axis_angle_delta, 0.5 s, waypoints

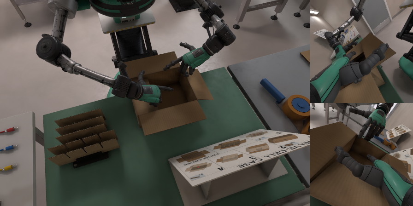R 507 -20 72, -14 1 -99, 4 100 1, 38, tips 115 41 50, 26 144 97, 5 45 116, -11 47 115, -21 38 54. L 443 158 118, 1 -17 -98, -3 98 -17, 38, tips 115 -41 51, 27 -143 97, 4 -45 115, -10 -46 116, -17 -40 55. Base. Camera 965 -135 812, -50 15 -85, 30 95 -1

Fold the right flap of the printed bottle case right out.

right position: 0.0 -0.6 8.2; rotation: -0.22 -0.91 -0.34 0.7; gripper: 3.8; thumb: 0.0 0.0 0.0; index: -0.1 -0.1 0.1; middle: 0.0 0.0 0.0; ring: 0.0 -0.2 -0.1
left position: 0.0 0.0 -0.7; rotation: 0.29 0.95 -0.09 0.7; gripper: 4.0; thumb: 0.0 0.0 0.0; index: 0.0 0.0 0.0; middle: 0.1 -0.3 0.4; ring: -0.1 -0.2 -0.2; little: 0.0 0.0 0.0
base: 0.0 0.0 0.0
